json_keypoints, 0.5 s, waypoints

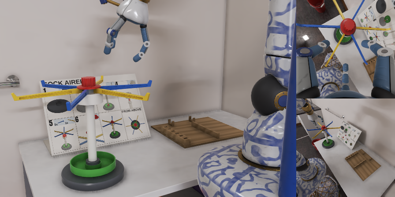R 420 217 1164, 35 21 -91, 31 -95 -10, 89, tips 0 -53 147, 46 27 147, -45 26 146. Base. Camera -266 741 1217, 72 -66 -22, -68 -73 -1
{"arm": {"points": [378.0, 191.9, 1273.5, 402.6, 268.5, 1169.0, 436.8, 165.2, 1158.6], "thumb": [0.0, -53.0, 146.8], "index": [45.5, 26.6, 146.7], "middle": [-45.3, 26.1, 146.3]}, "base": [0.0, 0.0, 0.000]}

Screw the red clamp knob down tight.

{"done": true}
